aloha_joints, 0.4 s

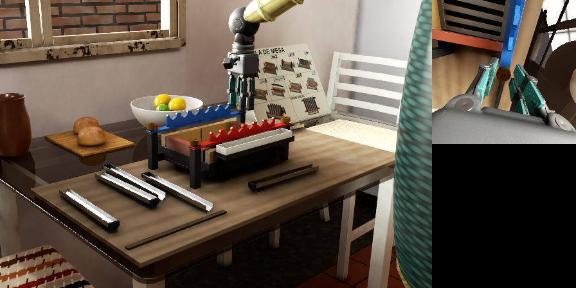R joints 124 36 21 79 -46 -56 -65, 858 -449 165, 1 1 -100, 97 -23 0, 34. Torso joints 626. Base. Camera -75 756 515, 62 -73 -30, -76 -65 2
[2.171, 0.621, 0.374, 1.376, -0.807, -0.986, -1.131, 0.31, 0.626, 0.000, 0.000, 0.000]

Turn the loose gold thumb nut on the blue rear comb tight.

[2.119, 0.705, 0.528, 1.377, -0.962, -1.063, -1.950, 0.31, 0.626, 0.000, 0.000, 0.000]
